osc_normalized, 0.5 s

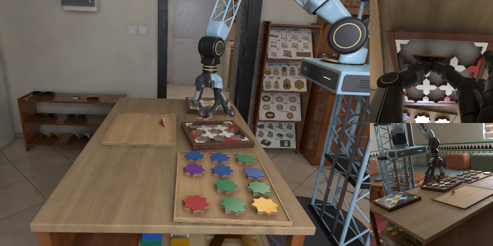R 590 -4 88, 0 0 -100, -98 -20 0, 0, tips 0 -13 175, 30 100 174, 0 8 177, -30 106 171. Base. Camera 680 1173 466, 0 -94 -34, -100 -2 4

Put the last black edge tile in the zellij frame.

[-0.305, -0.189, -0.122, 0.006, 0.005, 0.027, 1.00, 0.000, 0.013, -0.006, 0.000, -0.016, 0.008, 0.000, -0.019, -0.016, 0.000, -0.013, 0.013, 0.000, 0.000, 0.000]
